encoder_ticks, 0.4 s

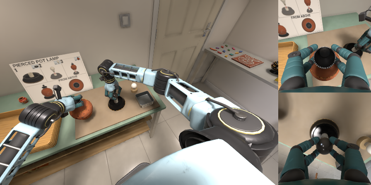R joints 70 22 -72 64 -111 91 -76, 576 -144 106, 0 0 -100, 42 -91 0, 23, tips 19 -20 130, 19 19 130, -19 19 130, -19 -19 130. L joints 41 33 -49 111 -152 65 -57, 584 63 197, 71 -33 -62, -42 -91 0, 32, tips 19 24 131, 19 -24 131, -19 -28 132, -19 28 132. Torso joints 710. Base. Camera 121 -43 628, 55 -37 -75, -55 -83 0
2841,2300,1230,2780,780,3081,1189,23,19,-20,130,19,19,130,-19,19,130,-19,-19,130,2517,2422,1491,3306,317,2789,1396,32,19,24,131,19,-24,131,-19,-28,132,-19,28,132,710,0,0,2048

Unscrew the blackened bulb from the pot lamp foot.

2869,2311,1180,2785,824,3057,552,8,19,-6,125,19,-2,121,-19,-2,121,-19,3,121,2518,2423,1492,3309,317,2791,1396,32,19,24,131,19,-24,131,-19,13,114,-19,-13,113,710,0,0,2048
